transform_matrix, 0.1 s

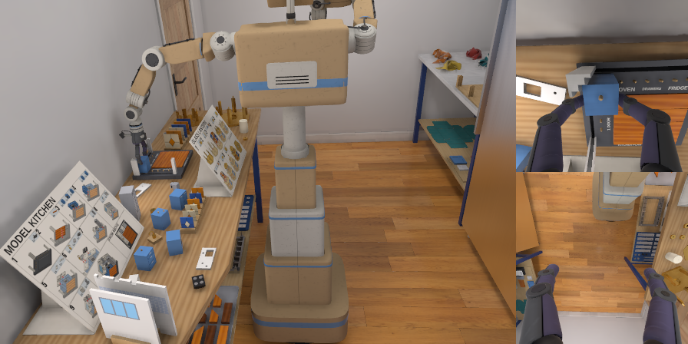R 391 -120 398, 0 0 -100, 0 100 0, 126, tips 0 -74 146, 0 74 147. L -1 720 87, -1 1 -100, 100 2 -1, 42, tips 0 28 145, 0 -30 146. Base. Camera -1696 -36 959, 87 11 -49, 9 -99 -7
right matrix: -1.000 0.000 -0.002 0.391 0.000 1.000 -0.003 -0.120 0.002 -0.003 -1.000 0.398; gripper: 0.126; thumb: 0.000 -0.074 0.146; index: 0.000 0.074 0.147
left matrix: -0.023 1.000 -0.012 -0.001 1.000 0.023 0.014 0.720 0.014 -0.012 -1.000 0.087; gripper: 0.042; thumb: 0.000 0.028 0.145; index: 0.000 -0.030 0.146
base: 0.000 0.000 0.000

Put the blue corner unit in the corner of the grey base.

left matrix: -0.022 1.000 -0.013 0.000 1.000 0.022 0.015 0.720 0.016 -0.013 -1.000 0.082; gripper: 0.027; thumb: 0.000 0.007 0.138; index: 0.000 0.002 0.134
